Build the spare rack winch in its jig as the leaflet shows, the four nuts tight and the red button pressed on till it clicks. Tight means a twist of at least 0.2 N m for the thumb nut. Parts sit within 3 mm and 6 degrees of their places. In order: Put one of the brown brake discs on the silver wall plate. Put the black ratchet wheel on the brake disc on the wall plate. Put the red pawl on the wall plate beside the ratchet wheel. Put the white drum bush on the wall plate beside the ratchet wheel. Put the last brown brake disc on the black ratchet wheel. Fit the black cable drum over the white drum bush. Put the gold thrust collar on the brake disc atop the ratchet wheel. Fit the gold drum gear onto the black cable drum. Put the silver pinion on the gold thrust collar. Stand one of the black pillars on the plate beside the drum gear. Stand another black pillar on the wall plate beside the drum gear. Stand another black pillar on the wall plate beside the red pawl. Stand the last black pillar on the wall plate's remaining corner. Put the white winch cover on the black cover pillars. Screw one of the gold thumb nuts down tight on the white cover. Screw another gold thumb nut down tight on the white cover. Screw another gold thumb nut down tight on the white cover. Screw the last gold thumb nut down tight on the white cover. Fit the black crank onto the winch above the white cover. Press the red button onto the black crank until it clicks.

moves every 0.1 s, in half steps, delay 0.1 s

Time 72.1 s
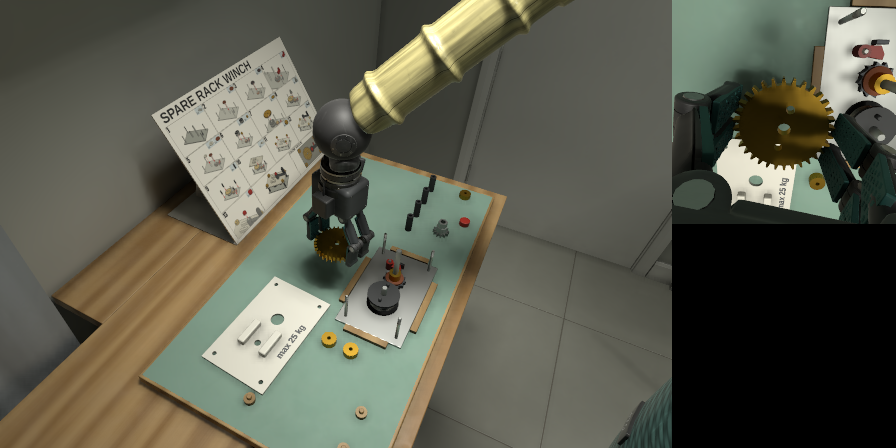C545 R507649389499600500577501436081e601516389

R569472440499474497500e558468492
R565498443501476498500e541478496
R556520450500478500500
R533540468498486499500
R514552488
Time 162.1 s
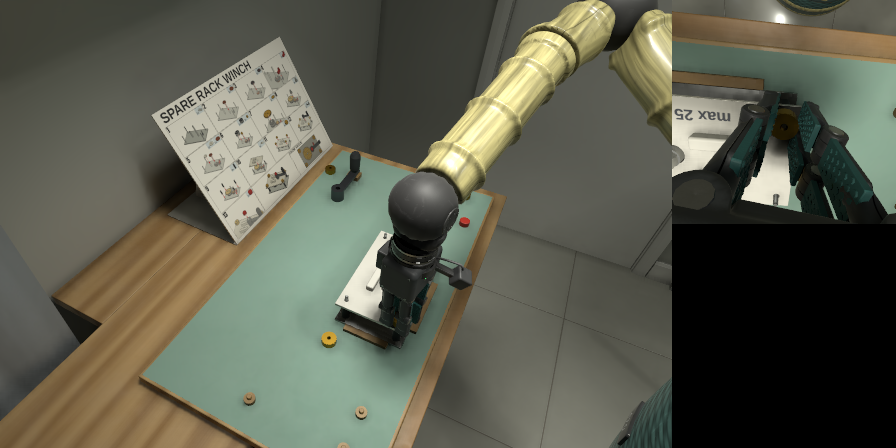C545 R531655357499600500432500427020e612566439

R501500498501600498500
R501500498501600498500e498464480
R501500498501602498500e498466480
R500500500500604500500e498462475
R500500500500604500500e498458473
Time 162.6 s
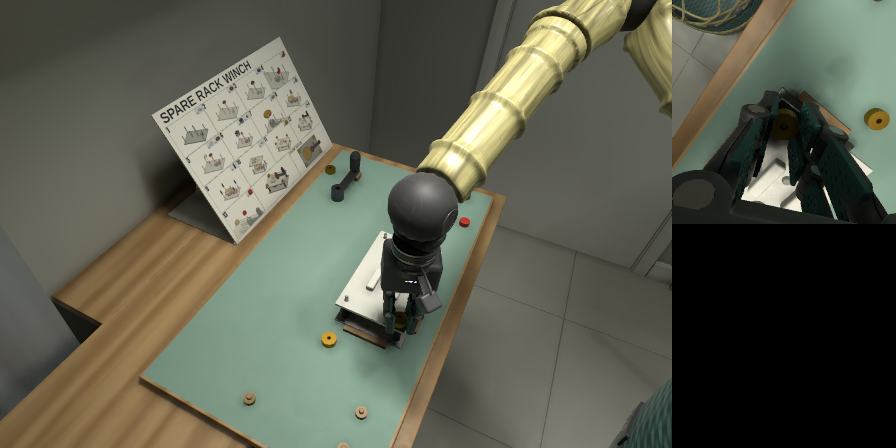C545 R531656356500600500401500515020e612556434

R500500500501606498500e497456471
R500500500501606498500e496454468
R500500500500604500500e497454466
R500500500500606500500e497452462
R500500500501608498500e496450457
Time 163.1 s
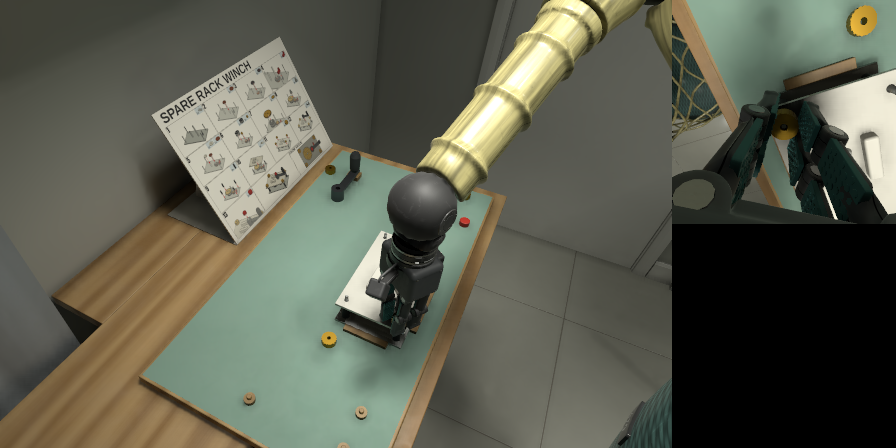C545 R531656356500600500461500592020e612543426

R500500500501610498500e497448451
R500500500503610499500e495444446
R500500500503610499500
R500500500501612498500e492438431
R500498500500616500500e492440427
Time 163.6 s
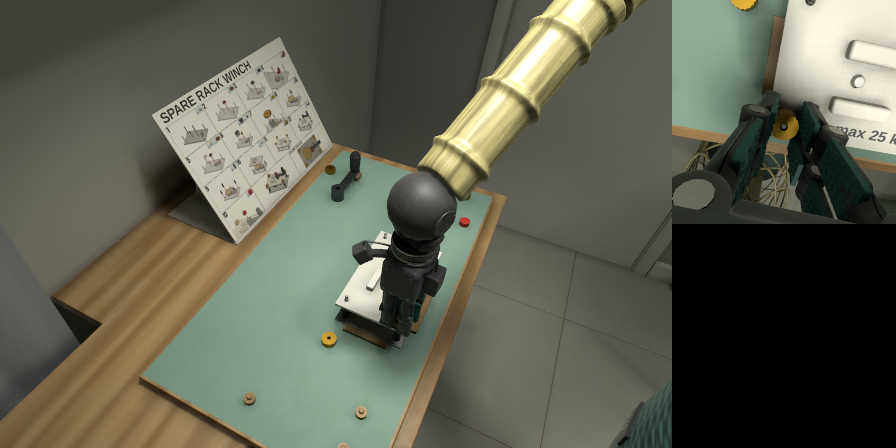C545 R531656356500600499561500579020e611529412

R500498500503616499500e489438417
R500498500503614499500
R500498500503616499500e486442401
R500498500503594499500
R500498500502546501500
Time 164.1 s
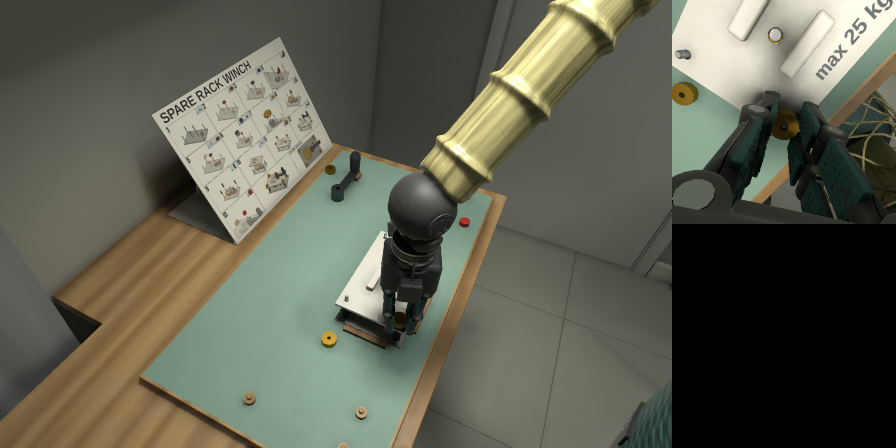C545 R531656356500600499598500482020e608513390

hold
hold
R500498500500498500510
hold
hold
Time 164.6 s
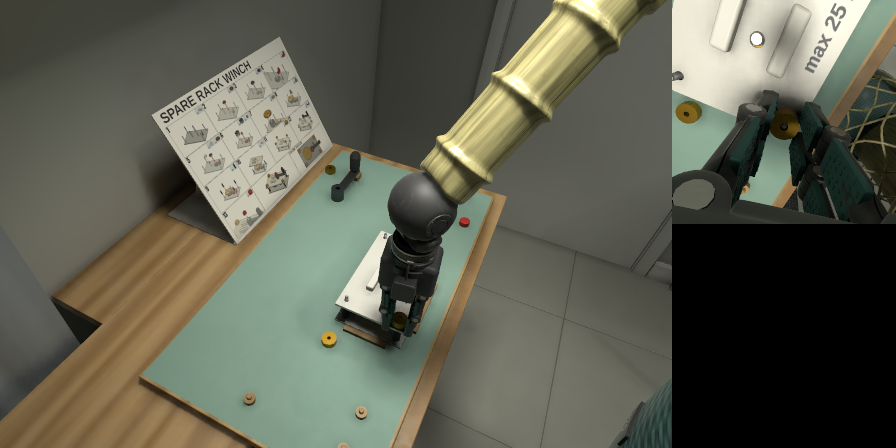C545 R531656356500600499596500471030e607510384

hold
R498500499500494500500
R498500499500456500500e505520539
R501500498500410500500e510542578
R501502503500390500500e513554592
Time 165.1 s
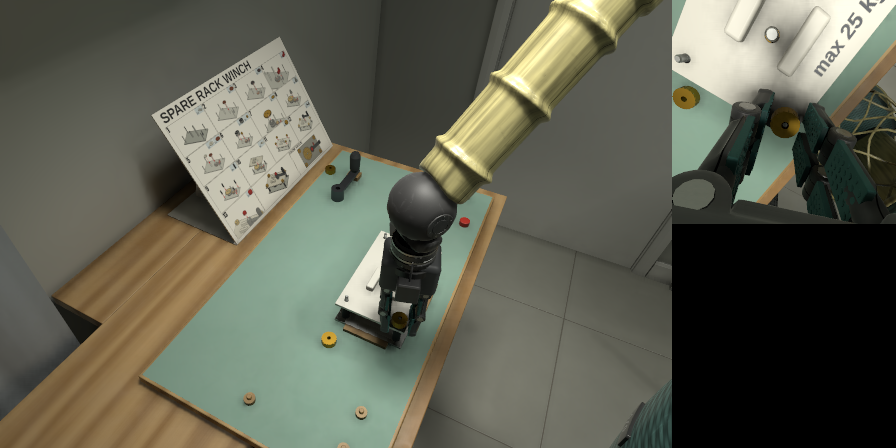C545 R531656356500600499599500485030e608512388

R501502503500386500500e512560590
R499500497500384500500e508562584
R499500497500384500500e506562574
R500502500500388500500e505560565
R500502500500390500500e505558561
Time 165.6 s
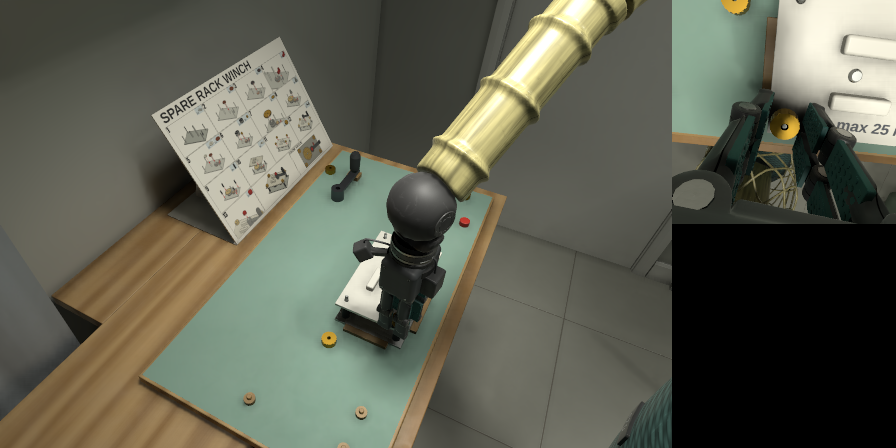C545 R531656356501600500549500587030e611528411

R500500500500392500500e503556554
R501500498500392500500
R501500498500392500500e502552542
R499500497500392500500
R500502500500396500500e500548535
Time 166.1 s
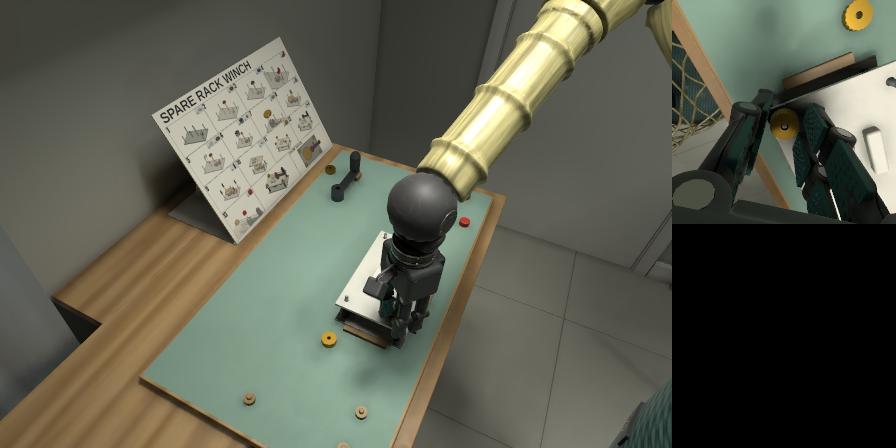C545 R531656356500600500457500591030e611543426

R500502500500396500500
R500500500500396500500e501546529
R499500497500394500500
R501502498500394500500e501542524
R500500500500398500500
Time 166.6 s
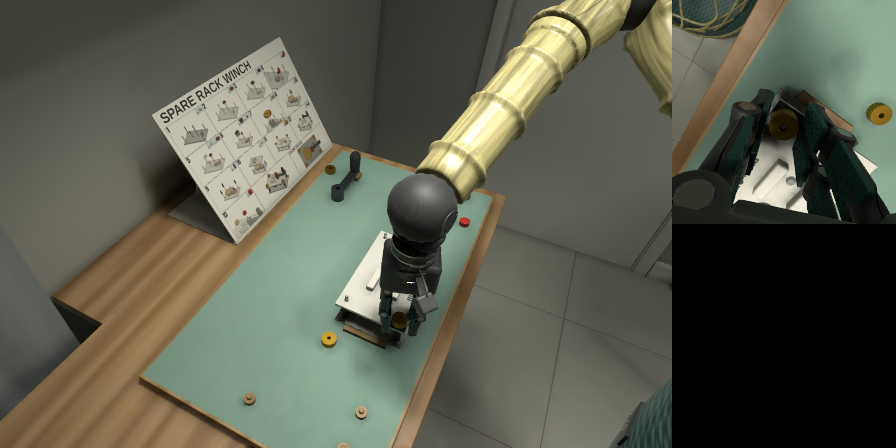C545 R531656356500600501401500512030e611555434

R500500500500400500500e500540522
R500500500500400500500
R500502500498400499500e501536518
R500500500500400500500e501536518
R500500500500400500500
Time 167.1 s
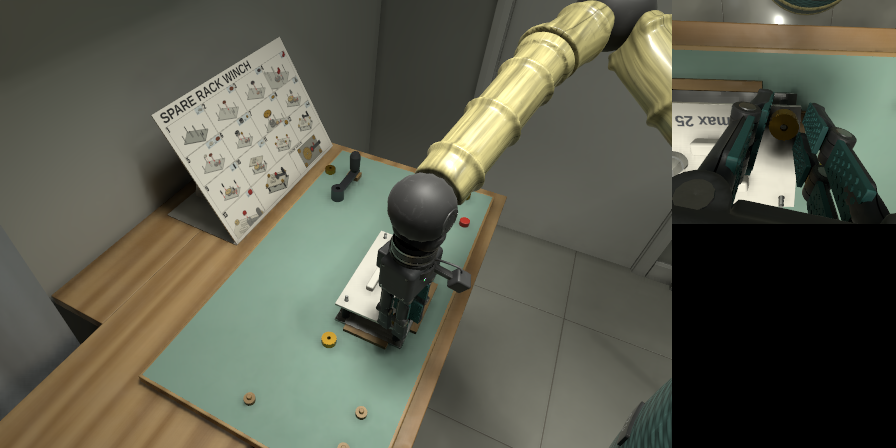C545 R531656357500600500435500424030e611566439

R501500498500400500500e499532513
R499500497500398500500
R500502500500404500482e499532513
R498500499500438500500
hold
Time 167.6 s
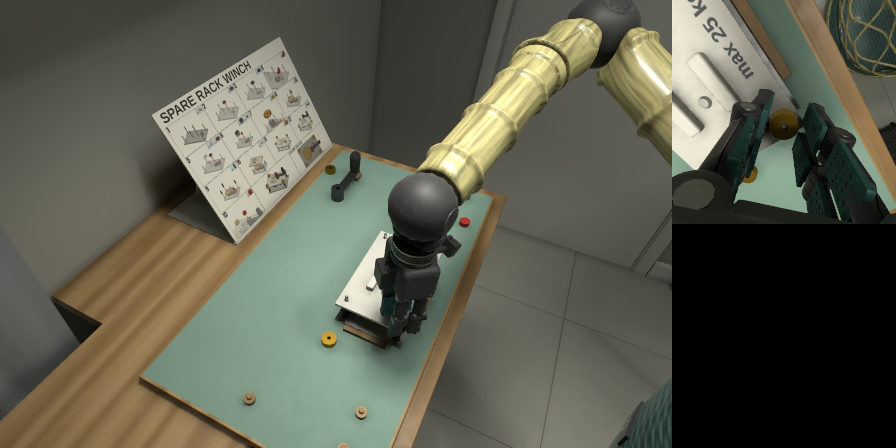C545 R531656357499600500524500403030e611575443

R500500500500498500500
R500500500500504500500
R500500500500540500500
R500500500500580500500e503478493
R500500500500596500500
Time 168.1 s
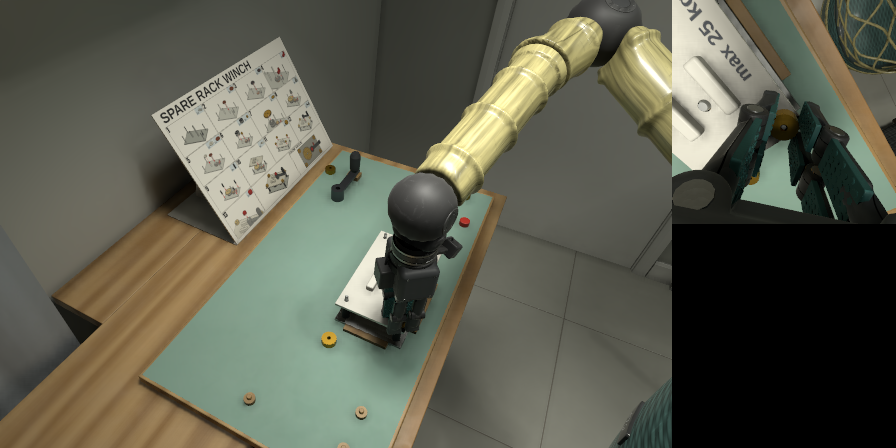C545 R531656357500600500512500401021e611574442

R500500500500600500500e502472490
R500500500500602500500
R500500500500602500500e500466485
R500500500500600500500e500468485
R500500500500600500500e499466482
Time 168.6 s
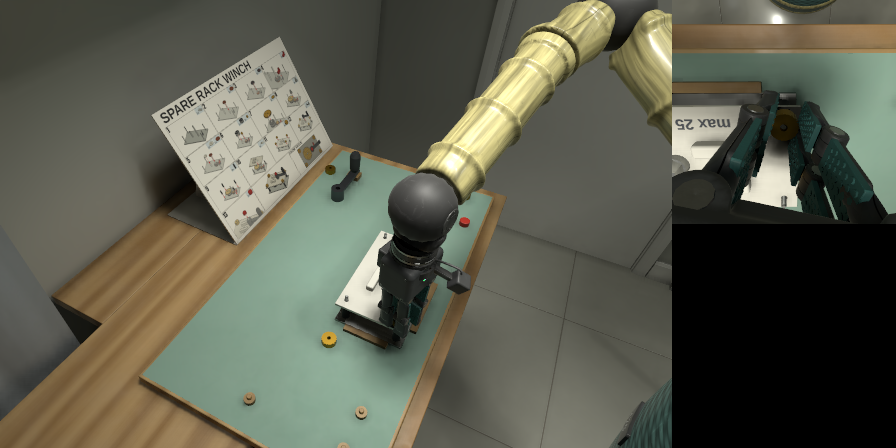C545 R531656356499600500425500434021e612566439

R500500500501602498500e499464482
R500498500501602498500e498464480
R500498500501602498500
R500498500501602498500e498458475
R500498500501604498500e498462475
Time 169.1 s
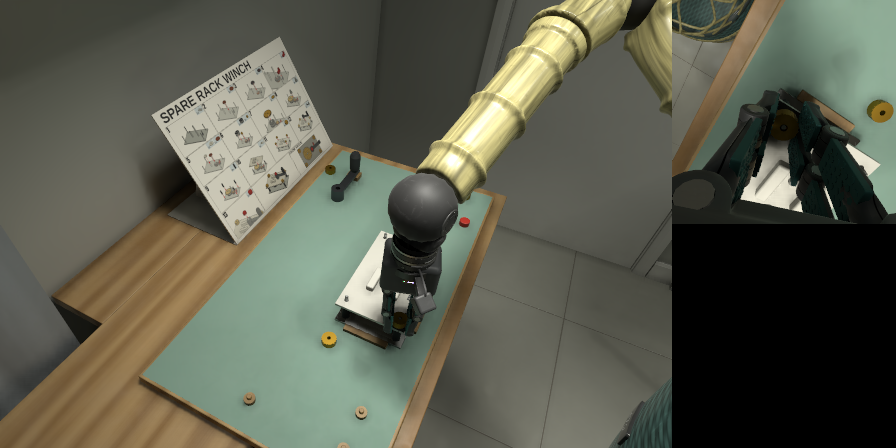C545 R531656356500600500401500515021e612555434

R500498500501606498500e497458471
R500498500501606498500
R500498500501606498500e498452464
R501498498501606498500e498454464
R501498498500588500500
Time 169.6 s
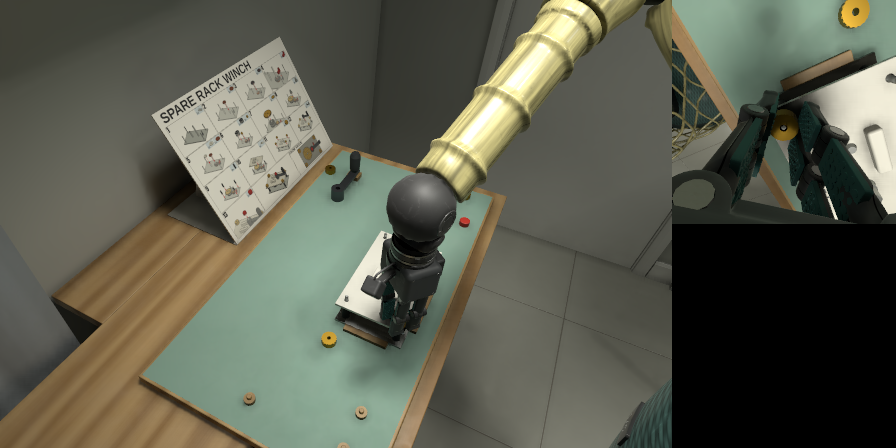C545 R531656356500600500471500596021e611543426

R501498498500564500500e498468473
R501498498501550498500
R501498498501546498500e496478479
R501498498500544500500
R501498498500544500500
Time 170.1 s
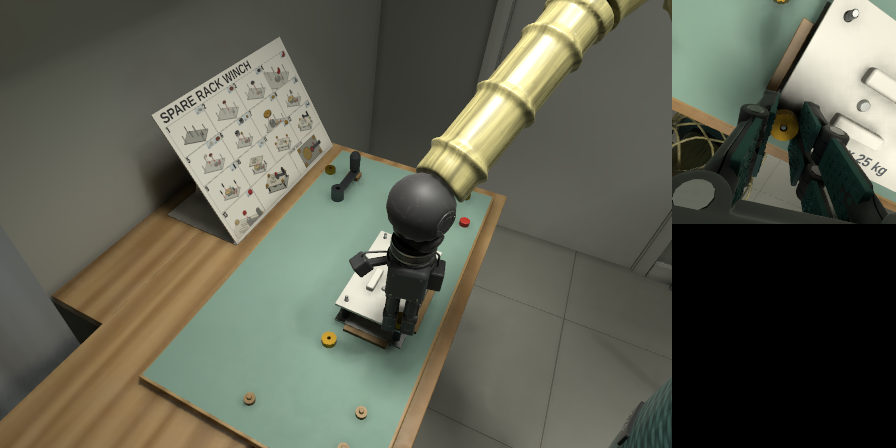C545 R531656356500600500523500597021e611535419

R501498498500538500500e498480480
R501498498501526498500
R501498498501520498500
R500500500500494500500
hold
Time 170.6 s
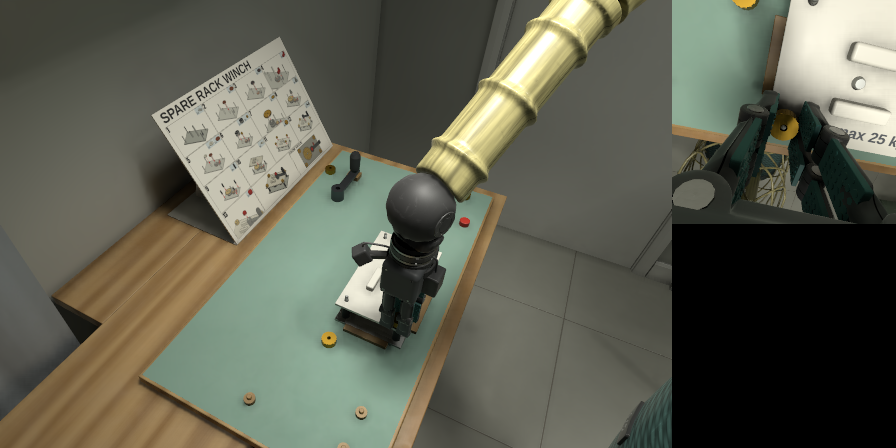C545 R531656356501600500550500587021e611530414

hold
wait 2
R500500500500498500510
R500500500500498500509
hold
hold
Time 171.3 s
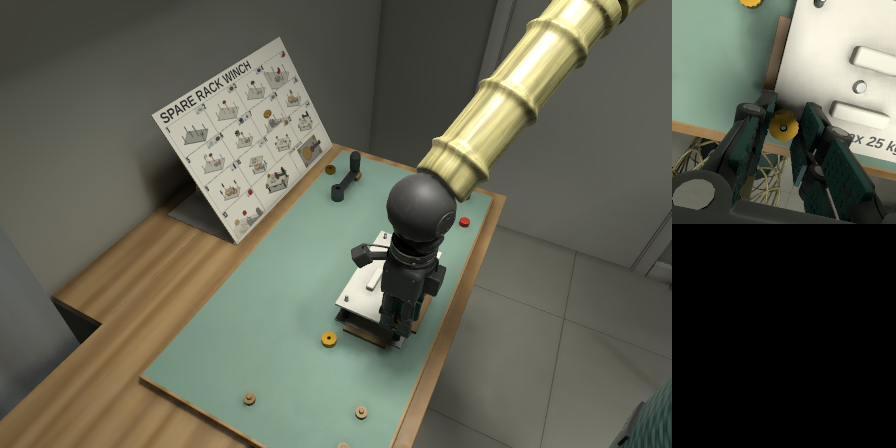C545 R531656356500600500546500589031e611530414

hold
hold
R498478499e513498505
R494458500499494502505
R475460498499468502500
R452474495500442500509e476530516
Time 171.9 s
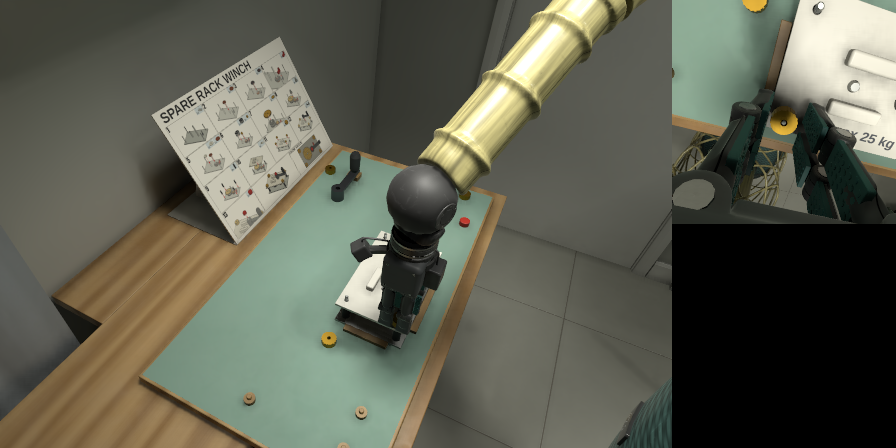C545 R531652357500600500544500590031e613530415

R437488495501430498500e458546521
R436498497500428500505e453552519
R439500496500426500500e452552516
R437500495499426502504e453550513
R439502496499430502500e457546510
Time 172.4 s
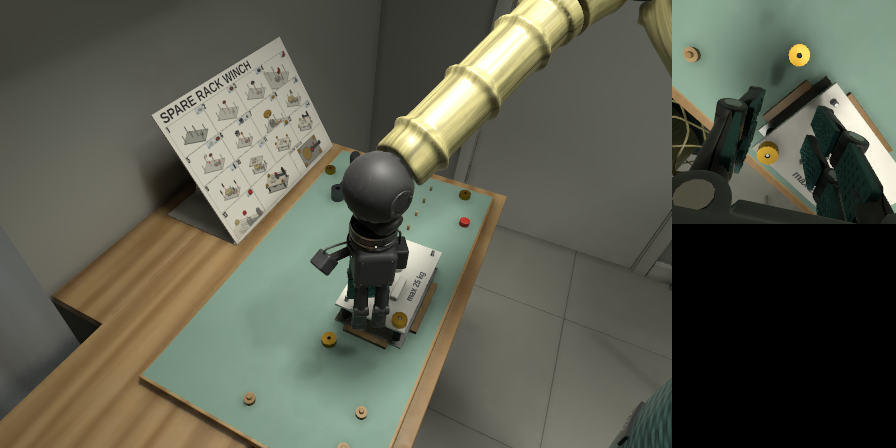C545 R517648356500600500488500599046e603542420

R447506497501436503500e458544506
R462512497502454501500e468534504
R477518497500474500500
R490514498499488502500
hold
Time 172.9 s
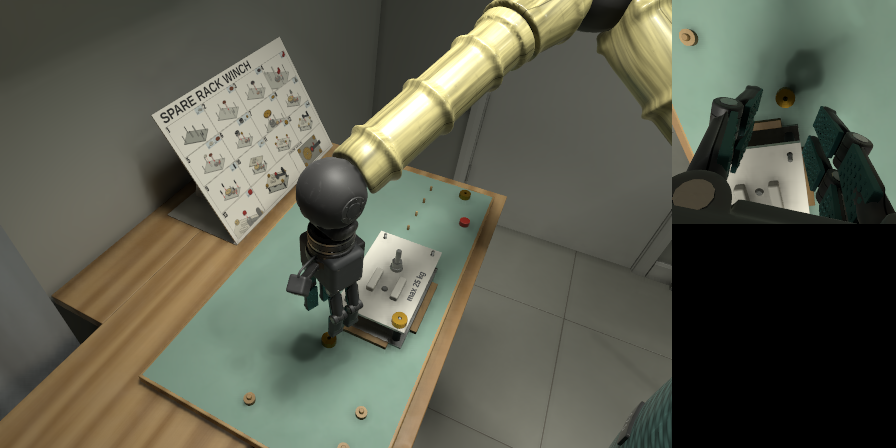C545 R503650355501600500436501577050e593552422

hold
R501518498502500501488
R500538500502500501487
R500548500
R500548500e485524505
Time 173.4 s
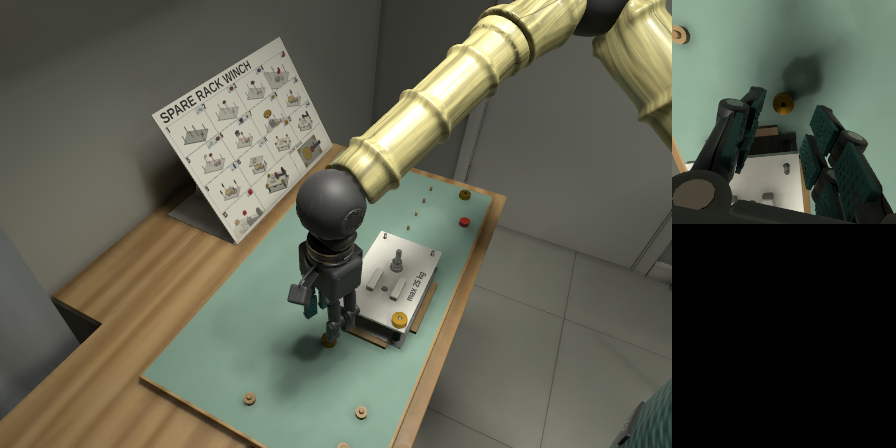C545 R502655354500600500434500576037e591554421

R500548500e484528506
R500544500e486522503
R501534498e487514499
R501522498e491512501
R500510500500500500500e496506500
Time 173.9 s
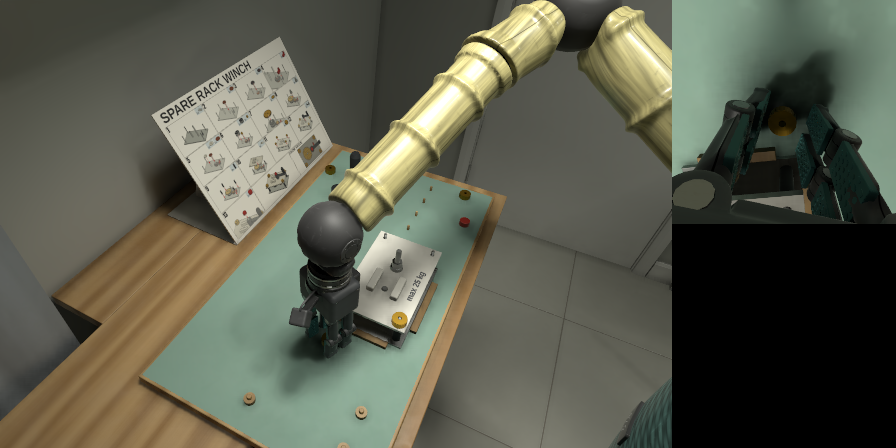C545 R502667354500600500435500576037e587559422

hold
hold
R501498498500500500475
hold
R500500500
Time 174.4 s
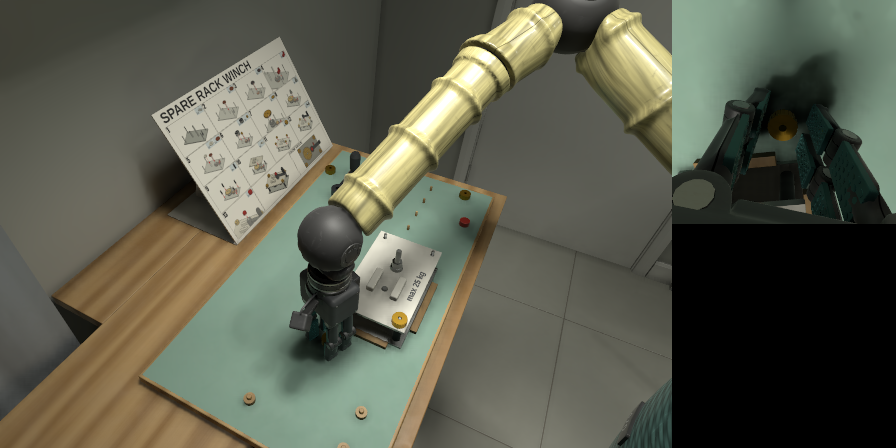C545 R502669354500600500435500576037e587560422

hold
hold
hold
R500476500500500500490
R500448500
R503422499500496500500e526470500
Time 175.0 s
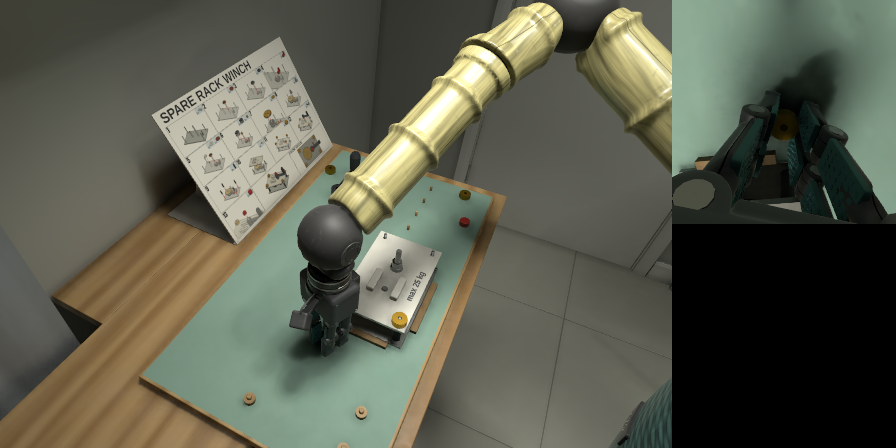C545 R502667355500600500435500576020e588559422

R502412501500486500500e531472504
R505436509500460500500e527492514
R509472515501434498500e520520526
R510494517501424498500e515534530
R510498517500422500500e516532529
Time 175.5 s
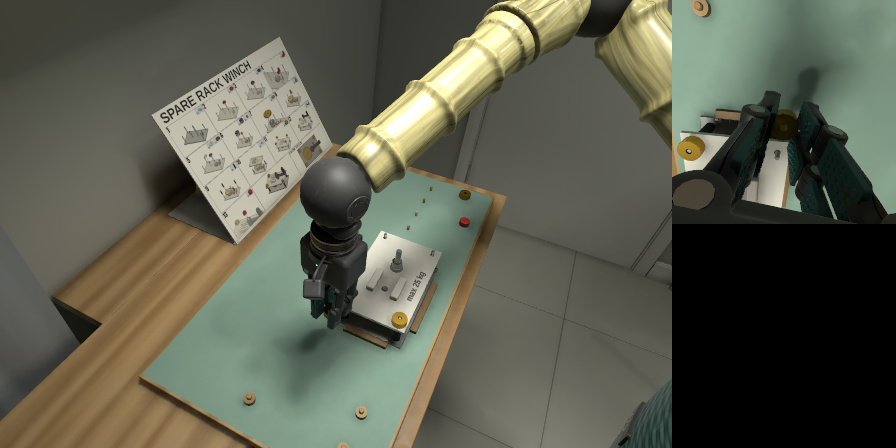C545 R504650356500600500415499553020e595556425

R511498515500420500500e514532528
R511498515500420500500e515532526
R510500517500422500500e514532523
R510500517500422500500e516530524
R511500515500422500500e516530524
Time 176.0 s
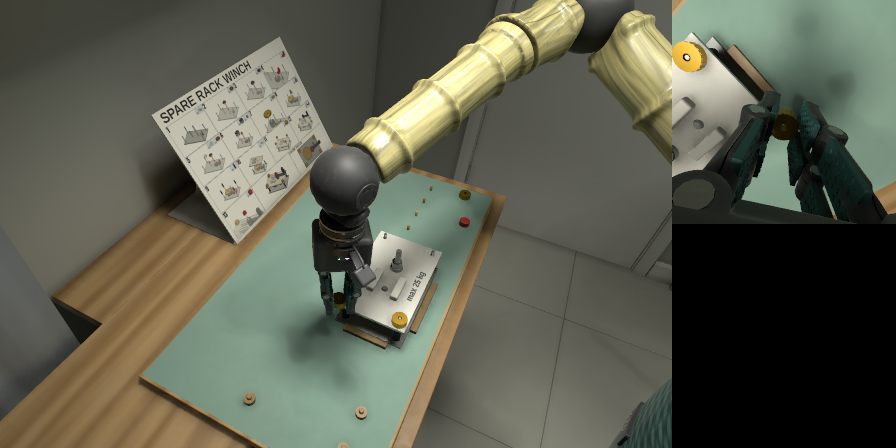C545 R506649361500600500401500487020e599565433

R511502515500422500500e513530521
R510504517500426500500e512528518
R509506515500432500500e511526515
R507508509500448500500e508522512
R504512506501466498500
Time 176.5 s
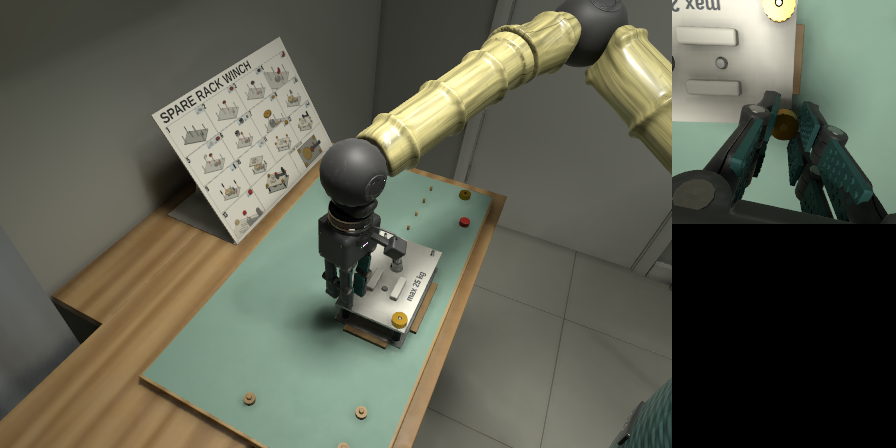C545 R509650365499600500435499424020e603573438

R501508503501484498500
R500502500500496500500
hold
hold
R500502500
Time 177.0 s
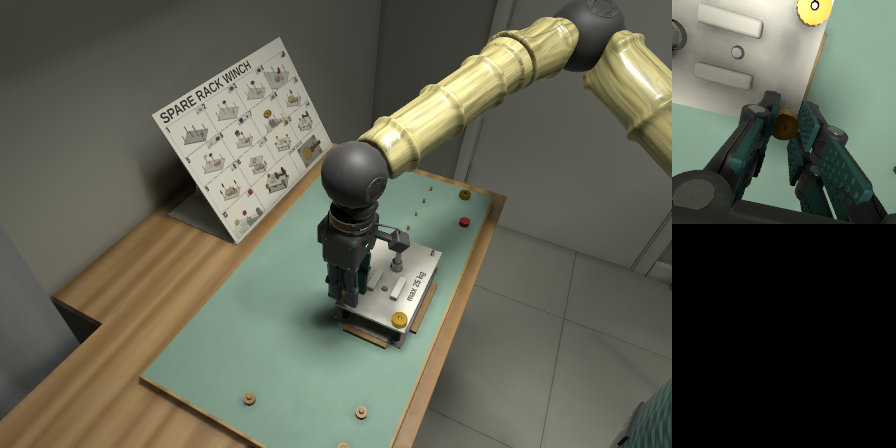C545 R510651367500600500453500412020e603575439

R499504502
R499506502
R499508502
R498510499499498502500
R498510499
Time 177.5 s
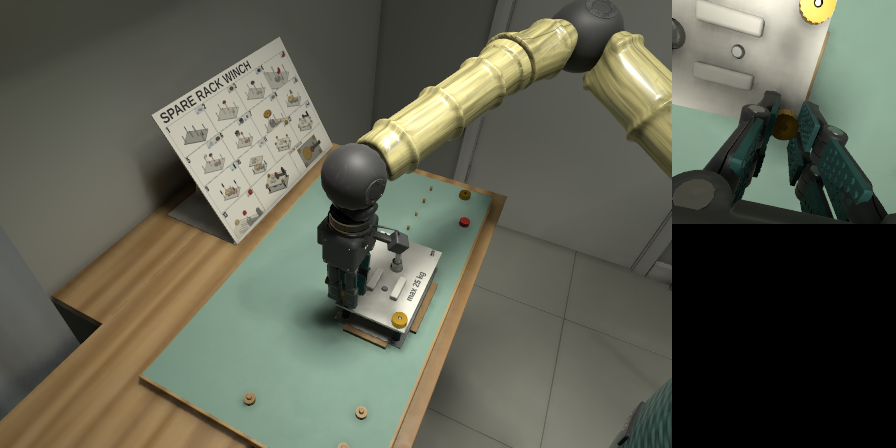C545 R510653367500600500453500412020e603575439

R500510500500500500500
R500508500
R500506500
R500500500
hold
hold
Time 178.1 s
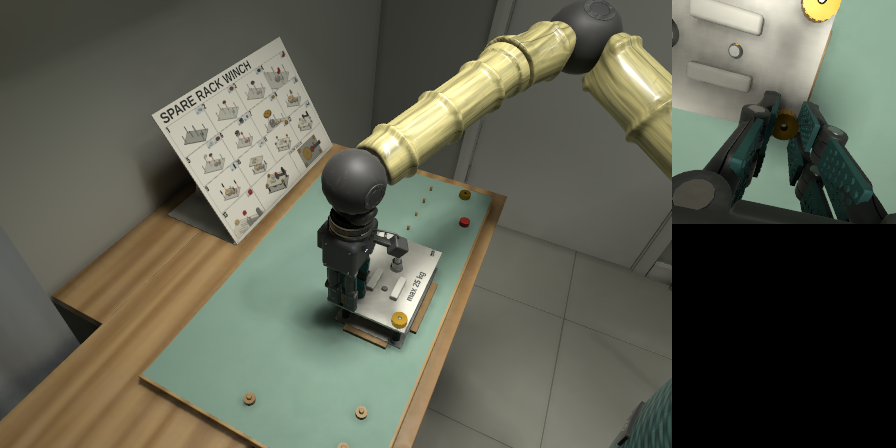C545 R510655367500600500454499411020e603576440

hold
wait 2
R500500500500544500500
R500500500500586500500e500474489
R500500500500600500500e500474489
R500500500500600500500
